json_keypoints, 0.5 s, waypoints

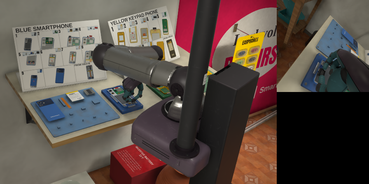R 459 -216 32, 2 -6 -100, 28 96 -6, 8, tips 17 31 107, 18 62 108, 7 45 64, -10 42 57, -21 41 52. Base. Camera -525 971 1042, 53 -66 -53, -75 -66 7
{"arm": {"points": [456.8, -208.7, 152.1, 455.1, -229.8, 33.2, 463.0, -203.0, 31.6], "thumb": [17.5, 30.5, 106.9], "index": [17.8, 62.1, 108.0], "middle": [6.5, 44.8, 64.2], "ring": [-9.9, 42.3, 57.3], "little": [-21.3, 41.3, 52.4]}, "base": [0.0, 0.0, 0.000]}

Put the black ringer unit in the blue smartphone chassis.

{"arm": {"points": [456.7, -219.1, 143.6, 453.8, -235.8, 24.4, 459.2, -216.6, 23.3], "thumb": [17.3, 33.7, 105.3], "index": [18.3, 57.4, 106.0], "middle": [6.6, 44.4, 64.4], "ring": [-10.0, 42.6, 57.2], "little": [-21.0, 40.8, 53.0]}}
